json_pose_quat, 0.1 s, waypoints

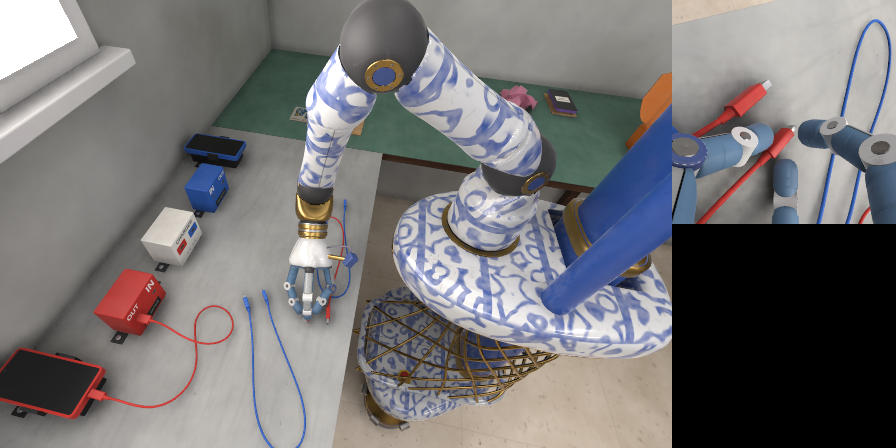R 380 208 819, -11 71 -70, 80 48 36, 22, tips 0 -17 145, 17 10 146, -17 11 146. Base. Camera 297 497 1447, 9 -64 -76, -98 -19 5
{"arm": {"position": [0.380, 0.208, 0.819], "rotation": [0.219, -0.397, -0.832, -0.321], "gripper": 0.022, "thumb": [0.000, -0.017, 0.145], "index": [0.017, 0.010, 0.146], "middle": [-0.017, 0.011, 0.146]}, "base": [0.000, 0.000, 0.000]}

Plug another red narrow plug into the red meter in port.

{"arm": {"position": [0.382, 0.209, 0.821], "rotation": [0.217, -0.397, -0.832, -0.320], "gripper": 0.024, "thumb": [0.000, -0.020, 0.146], "index": [0.018, 0.010, 0.146], "middle": [-0.018, 0.010, 0.146]}, "base": [0.000, 0.000, -0.001]}
